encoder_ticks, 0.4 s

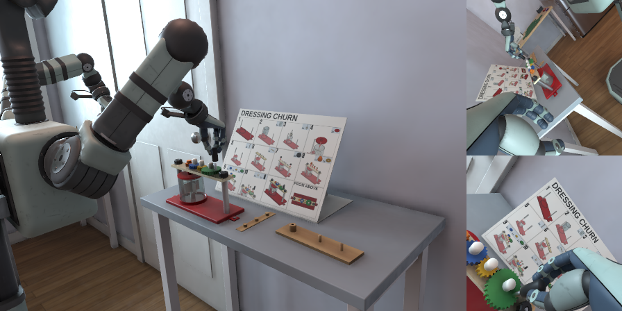R joints 144 29 61 123 65 1 1, 473 -117 198, 5 0 -100, 100 0 5, 10, tips 13 27 104, 20 50 105, 5 51 105, -8 36 47. L joints 158 57 29 83 76 -64 -148, 415 377 228, 1 0 -100, -17 99 -1, 25, tips 13 -20 104, 20 -58 105, 5 -58 105, -8 -34 55. Torso joints 681. Base. Camera -184 -902 469, 66 70 -27, 72 -69 -7
3688,2376,2741,3450,2783,2062,2059,10,13,27,104,20,50,105,5,51,105,-8,36,47,3850,2697,2376,2991,2907,1317,361,25,13,-20,104,20,-58,105,5,-58,105,-8,-34,55,681,0,0,2048

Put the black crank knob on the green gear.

3679,2376,2735,3461,2777,2082,2070,0,14,40,100,19,42,103,5,44,102,-8,35,47,3850,2697,2376,2991,2907,1318,361,25,12,-21,104,20,-57,105,5,-58,105,-8,-33,56,681,0,0,2048
